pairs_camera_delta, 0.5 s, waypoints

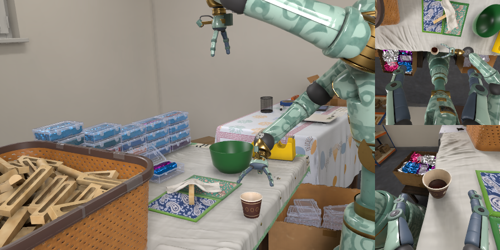R 200 170 1082, -30 65 -70, -93 -3 37, 83, tips 0 -49 96, 0 49 97. L 91 -200 1000, 6 97 23, 50 -23 83, 83, tips 0 50 96, 0 -49 97. Camera 503, -6 -97 -23

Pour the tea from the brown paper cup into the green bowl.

R: position x=-12 y=+32 z=-23 grip=-53 thumb thumb_x=+0 thumb_y=+29 thumb_z=+2 index index_x=+0 index_y=-42 index_z=-1 | L: position x=+0 y=+0 z=+0 rotation rx=+0.1 ry=+0.0 rz=+0.0
